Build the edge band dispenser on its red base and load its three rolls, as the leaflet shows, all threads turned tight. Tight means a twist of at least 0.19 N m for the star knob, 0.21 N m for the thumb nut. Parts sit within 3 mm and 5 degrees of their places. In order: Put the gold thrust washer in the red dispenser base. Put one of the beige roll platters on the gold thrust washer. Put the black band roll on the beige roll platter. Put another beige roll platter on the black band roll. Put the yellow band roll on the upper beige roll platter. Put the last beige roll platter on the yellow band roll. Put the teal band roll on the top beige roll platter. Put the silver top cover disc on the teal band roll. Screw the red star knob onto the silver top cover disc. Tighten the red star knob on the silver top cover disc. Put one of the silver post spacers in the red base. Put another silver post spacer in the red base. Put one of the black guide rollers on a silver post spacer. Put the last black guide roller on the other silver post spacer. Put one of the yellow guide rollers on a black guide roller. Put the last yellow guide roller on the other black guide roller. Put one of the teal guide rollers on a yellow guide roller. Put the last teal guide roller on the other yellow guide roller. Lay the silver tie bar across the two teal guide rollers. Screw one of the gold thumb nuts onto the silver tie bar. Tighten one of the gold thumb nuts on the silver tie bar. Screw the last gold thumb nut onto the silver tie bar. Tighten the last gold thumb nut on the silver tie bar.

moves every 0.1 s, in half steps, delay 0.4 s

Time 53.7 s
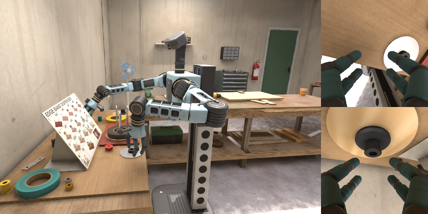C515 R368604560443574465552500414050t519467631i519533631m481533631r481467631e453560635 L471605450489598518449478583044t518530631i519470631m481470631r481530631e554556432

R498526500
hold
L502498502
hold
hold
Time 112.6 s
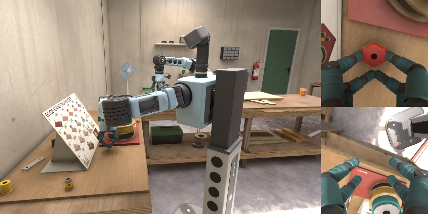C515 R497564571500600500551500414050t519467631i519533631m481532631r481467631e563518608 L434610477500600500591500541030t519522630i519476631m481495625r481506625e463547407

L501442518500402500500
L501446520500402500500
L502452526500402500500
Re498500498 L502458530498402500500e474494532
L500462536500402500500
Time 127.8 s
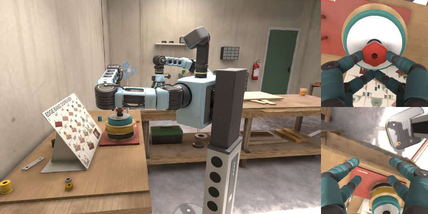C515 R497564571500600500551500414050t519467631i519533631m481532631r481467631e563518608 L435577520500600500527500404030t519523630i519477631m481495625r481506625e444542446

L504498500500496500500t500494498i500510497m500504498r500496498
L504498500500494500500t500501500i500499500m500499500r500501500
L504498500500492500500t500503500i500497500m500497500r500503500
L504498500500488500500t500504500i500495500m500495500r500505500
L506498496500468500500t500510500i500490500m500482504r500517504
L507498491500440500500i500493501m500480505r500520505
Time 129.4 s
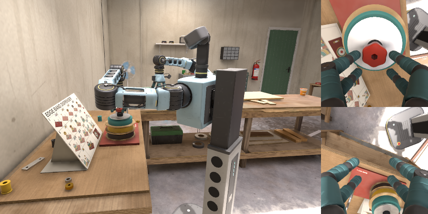C515 R497564571500600500551500414050t519467631i519533631m481532631r481467631e563518608 L440577517500600500600500507048t519532631i519468631m481468631r481531631e444542443

L513500517500362500500e497494522
L509498521500362500500e498492524
L505498522500362500500e498494524
L501498522500362500500e499490520
L497500520500362500500e499490518
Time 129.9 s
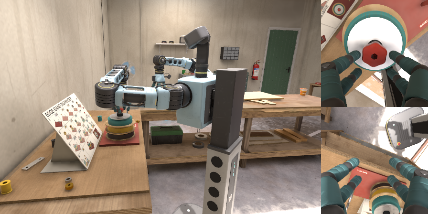C515 R497564571500600500551500414050t519467631i519533631m481532631r481467631e563518608 L444577519500600500543501590048t519532631i519468631m481468631r481532631e444540445

L493500518500362500500e499494518
L489498515500362502500
L485498511500362502500
L482498507500362502500
L480498505500362500500
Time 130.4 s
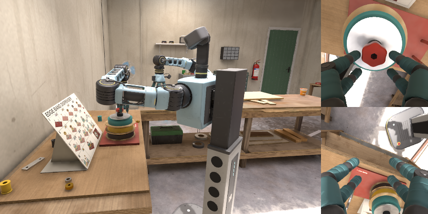C515 R497564571500600500551500414050t519467631i519533631m481532631r481467631e563518608 L444577524500600499442501582048t519532631i519468631m481468631r481532631e444538450

L480500499500362500500
L482500495500366500500
L483498491500376502500
L487498491500394502500e501492492
L494498494500432500500
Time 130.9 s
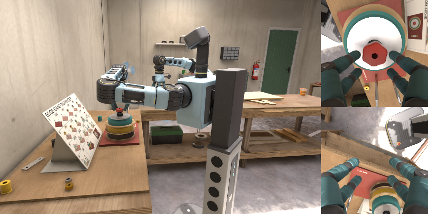C515 R497564571500600500551500414050t519467631i519533631m481532631r481467631e563518608 L439577526501600500401500489048t519532631i519468631m481468631r481532631e444538451

L498498496500468500500
L500500498500490500500
hold
hold
L504498500500502500500t500494500i500506500m500506500r500494500
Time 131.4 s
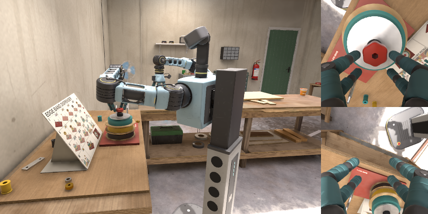C515 R497564571500600500551500414050t519467631i519533631m481532631r481467631e563518608 L437577525500600500430500428048t519532631i519468631m481468631r481532631e444537450

L504498500500506500500t500488500i500512500m500512500r500488500
L504498500500508500500t500488500m500512500r500488500
L504498500500512500500t500494498i500509498m500509498r500490498
L506500504500532500500t500487495i500519493m500517493r500482493
L510500505500560500500t500480491i500531486m500527486r500473486
L516498507500592500500t500478491i500533484m500526486r500475486
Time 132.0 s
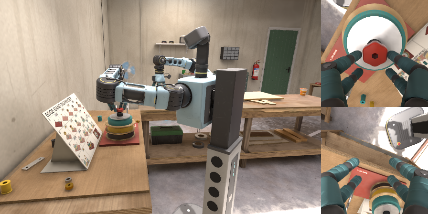C515 R497564571500600500551500414050t519467631i519533631m481532631r481467631e563518608 L436577525500600500430500429034t519525632i519475631m481475631r481525631e444537450

L520498507500618500500t500475490i500536482m500518490r500482490
L524498502500632500500i500536483m500515493r500485493
L526498498502636500500
L524498494502638500500m500515492r500485492
L523498490500638500500e500502496
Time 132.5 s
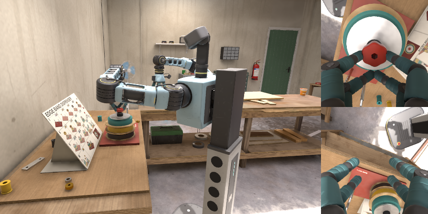C515 R497564571500600500551500414050t519467631i519533631m481532631r481467631e563518608 L438578526501600500407500464030t519523630i519477631m481494624r481505624e444538451

L519498487500638500500e501498488
L517498483500638500500
L513498479500638500500
L509498477500638500500
L503498478500638500500
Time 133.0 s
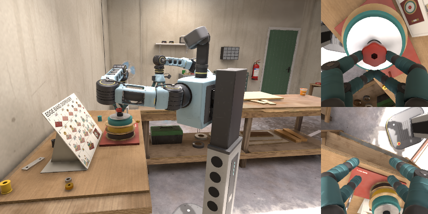C515 R497564571500600500551500414050t519467631i519533631m481532631r481467631e563518608 L443578525500600500422500563030t519523630i519477631m481494625r481505626e444539450

L499498478502638500500
L493498478502638500500
L489498481502638500500
L485498485500638500500e501502490
L483498489500638500500e501500490
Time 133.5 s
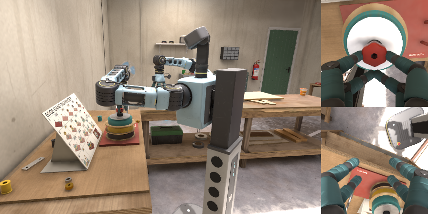C515 R497564571500600500551500414050t519467631i519533631m481532631r481467631e563519608 L445578521500600499516501599030t519523630i519477631m481494625r481505626e444540446

L482498493500638500500e501498492
L480498497502638500500
L480498503502638500500
L480498507500638500500
L483498511500638500500
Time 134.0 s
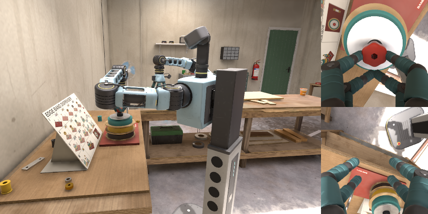C515 R497564571500600500551500414050t519467631i519533631m481532631r481467631e563518608 L442578517500600500594500534030t519523630i519477631m481494625r481505626e444541443

L485498515500636500500
L489498517500624500500
L493498516500606500500
L499498512500568500500
L500498506500534500500
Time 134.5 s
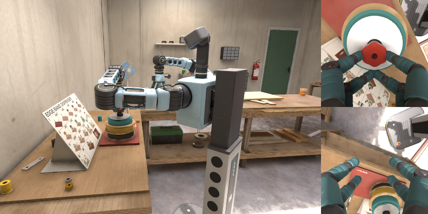C515 R497564571500600500551500414050t519467631i519533631m481532631r481467631e563519608 L437578517500600500576500435030t519523630i519477631m481494625r481505626e444543444

hold
hold
hold
L504498502500496500500t500482494i500528488m500512493r500488493
L504498500500494500500t500494498i500510497m500504498r500496498
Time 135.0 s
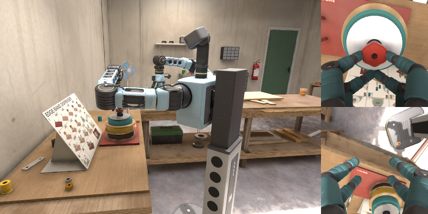C515 R497564571500600500551500414050t519467631i519533631m481532631r481467631e563519608 L435578520500600500526500403030t519523630i519477631m481494625r481505626e444543447

L504498500500494500500t500501500i500499500m500499500r500501500
L504498500500488500500t500503500i500497500m500497500r500503500
L506498496500466500500t500504500i500495500m500495500r500505500
L507498491500440500500t500510500i500489500m500482503r500519503e501492492
L511498487500408500500t500510500i500493500m500480504r500520504
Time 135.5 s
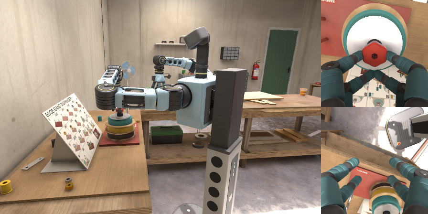C515 R497564571500600500551500414050t519467631i519533631m481532631r481467631e563519608 L435578520500600500528500404032t519524631i519476631m481493626r481506626e444543446

L515498485500382500500t500504500i500497500m500482504r500518504
L519500485500368500500t500499500r500511502
L521500489500364500500m500494501
L522500493500362500500m500497501r500504501
L524498496500362498500
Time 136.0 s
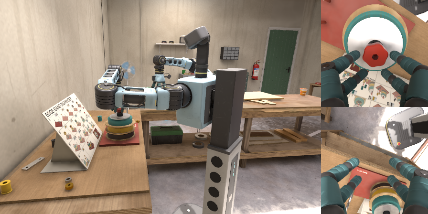C515 R497564571500600500551500414050t519467631i519533631m481532631r481467631e563518608 L437578518500600500571501430051t519535631i519467631m481474629r481525630e444542444

L524498502500362498500e500492502
L522498507500362500500m500499500
L521498513500362500500
L519500515500360500500
L513500519500360500500
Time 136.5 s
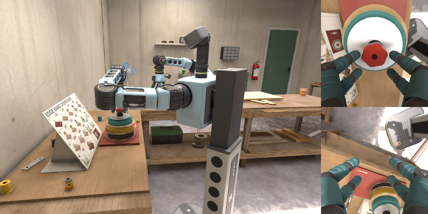C515 R497564571500600500551500414050t519467631i519533631m481532631r481467631e563518608 L441578517500600500596500527049t519533631i519468631m481469631r481532631e444542443

L509498519500362500500
L505498522500362500500e498490524
L501498522500362500500e499486520
L495498520500362500500
L491498517500362500500
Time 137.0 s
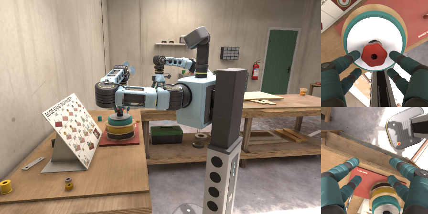C515 R497564571500600500551500414050t519467631i519533631m481532631r481467631e563518608 L444578520500600500522500597049t519533631i519468631m481468631r481532631e444541446

L489498515500362500500
L485500513500362500500
L483500509500362500500
L480500505500362502500
L480498499500362502500
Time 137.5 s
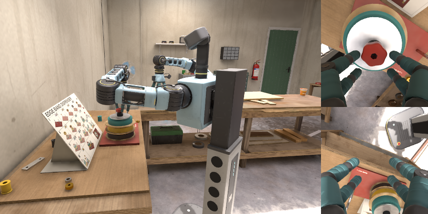C515 R497564571500600500551500414050t519467631i519533631m481532631r481467631e563519608 L443578525500600500426500567049t519533631i519468631m481468631r481532631e444539450

L482498493500364500500
L483498491500374500500e501490492
L487498491500394500500
L493498492500432500500
L498500496500466500500
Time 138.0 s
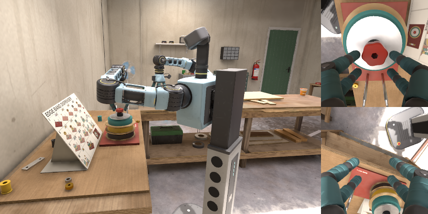C515 R497564571500600500551500414050t519467631i519533631m481532631r481467631e563519608 L438578526500600500405500468049t519533631i519468631m481468631r481532631e444538451

hold
hold
hold
L504498500500504500500t500494500i500506500m500506500r500494500
L504498500500506500500t500488500i500512500m500512500r500488500
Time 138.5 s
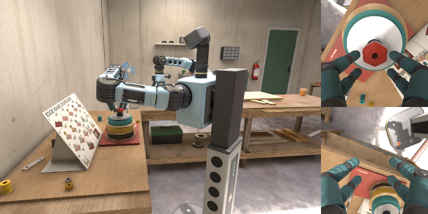C515 R497564571500600500551500414050t519467631i519533631m481532631r481467631e563519608 L436578525500600500432500426049t519533631i519468631m481468631r481532631e444537450

L504498500500508500500t500488500i500512500m500512500r500488500
L504498500500512500500t500497500i500505499m500505499r500495499
L506498504500532500500t500492497i500514495m500512495r500487495
L510500505500560500500t500483493i500527488m500523489r500476489
L516500507500592500500t500478491i500533484m500528486r500472485
L520498507500618500500t500479492i500532485m500519490r500481490
